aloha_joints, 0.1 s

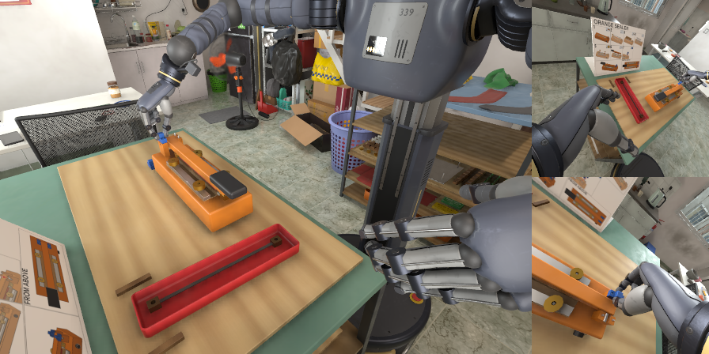R joints 88 73 -102 107 56 -49 51, 549 -366 132, 0 0 -100, 100 -4 0, 0, tips 14 36 124, 16 58 125, 6 45 63, -10 43 56, -22 42 51. L joints 35 51 -7 87 102 -89 20, 515 298 256, -36 -74 -57, -93 31 18, 96, tips 15 12 123, 21 -106 124, 4 -106 125, -13 -107 122, -28 -104 102. Torso joints 728. Base. Camera 766 371 441, -51 -67 -54, -78 63 -3
[0.603, 0.882, -0.127, 1.511, 1.780, -1.551, 0.354, 1.00, 0.015, 0.012, 0.123, 0.021, -0.106, 0.124, 0.004, -0.106, 0.125, -0.013, -0.107, 0.122, -0.028, -0.104, 0.102, 1.527, 1.268, -1.777, 1.866, 0.984, -0.859, 0.884, 0.00, 0.014, 0.036, 0.124, 0.016, 0.058, 0.125, 0.006, 0.045, 0.063, -0.010, 0.043, 0.056, -0.022, 0.042, 0.051, 0.728, 0.000, 0.000, 0.000]

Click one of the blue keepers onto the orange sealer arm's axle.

[0.614, 0.876, -0.136, 1.502, 1.774, -1.552, 0.355, 1.00, 0.015, 0.012, 0.123, 0.021, -0.106, 0.124, 0.004, -0.106, 0.125, -0.013, -0.107, 0.122, -0.028, -0.104, 0.102, 1.502, 1.255, -1.788, 1.843, 0.972, -0.834, 0.889, 0.00, 0.021, 0.071, 0.106, 0.023, 0.024, 0.106, 0.006, 0.045, 0.063, -0.011, 0.043, 0.056, -0.021, 0.042, 0.051, 0.727, 0.000, 0.000, 0.000]
